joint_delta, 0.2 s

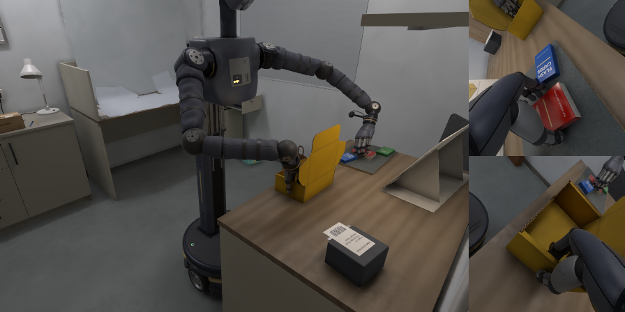R joints 39 29 -53 83 76 -73 -63, 492 -101 852, 2 -6 -100, -12 99 -6, 4, tips 16 32 123, 22 52 125, 4 51 123, -12 48 121, -27 88 110. L joints 67 56 -103 50 -33 61 53, 532 444 848, 21 0 -98, 0 100 0, 77, tips 15 -4 125, 21 -101 126, 4 -91 125, -12 -91 122, -27 -83 111. Torso joints 787. Base. Camera 1002 -909 1442, -64 63 -43, 70 71 -1

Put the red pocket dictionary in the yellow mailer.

R497498498490500502492496t501520493i499490496m500497499r500498500l500501500 L500498500497500502500496t500496500i500497500m500505500r500505500l499497499 B500500500
